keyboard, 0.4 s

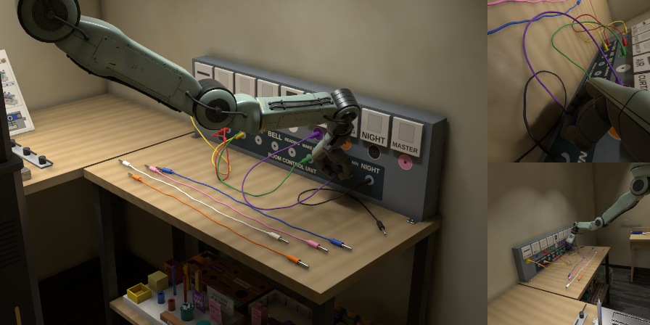R 266 761 1665, 48 87 9, -61 26 75, 0, tips 23 46 128, 25 66 131, 8 53 81, -14 50 72. Camera 1620, 0 39 92, 100 0 0

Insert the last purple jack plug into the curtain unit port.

> d4 w3 i1 q1 l1 thumb 1 3 -1 index 0 -2 -1
